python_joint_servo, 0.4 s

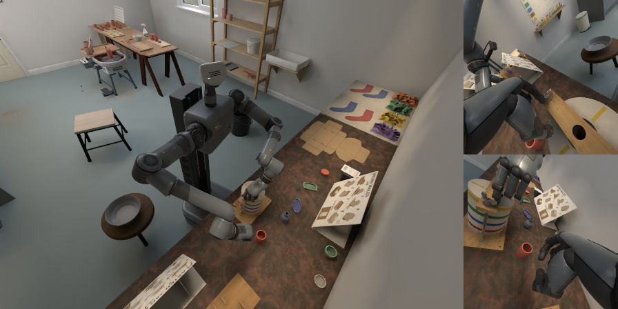R joints 37 110 -57 114 133 -34 -50, 472 -406 943, 0 1 -100, 71 70 1, 7, tips 17 30 108, 25 63 109, 6 44 75, -13 40 66. L joints 69 17 -64 93 90 -66 -34, 424 -201 957, 0 -1 -100, 43 90 -1, 29, tips 17 -14 124, 26 -75 124, 6 -44 75, -13 -40 67. Torso joints 673. Base. Camera 567 -756 1859, -31 62 -72, 88 48 4
right.servo_j([0.639, 1.921, -1.002, 1.990, 2.314, -0.600, -0.866])
right.gripper.move(0.007)
right.move_thumb(0.017, 0.030, 0.108)
right.move_index(0.025, 0.063, 0.109)
right.move_middle(0.006, 0.044, 0.075)
right.move_ring(-0.013, 0.040, 0.066)
left.servo_j([1.202, 0.290, -1.117, 1.620, 1.572, -1.161, -0.598])
left.gripper.move(0.029)
left.move_thumb(0.017, -0.014, 0.124)
left.move_index(0.026, -0.075, 0.124)
left.move_middle(0.006, -0.044, 0.075)
left.move_ring(-0.013, -0.040, 0.067)
torso.move(0.673)
base.move(0.000, 0.000, 0.000)

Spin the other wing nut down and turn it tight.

right.servo_j([0.639, 1.924, -1.002, 1.996, 2.314, -0.596, -0.864])
right.move_index(0.026, 0.063, 0.109)
left.servo_j([1.201, 0.303, -1.161, 1.717, 1.525, -1.115, -0.498])
left.gripper.move(0.031)
left.move_index(0.027, -0.080, 0.125)
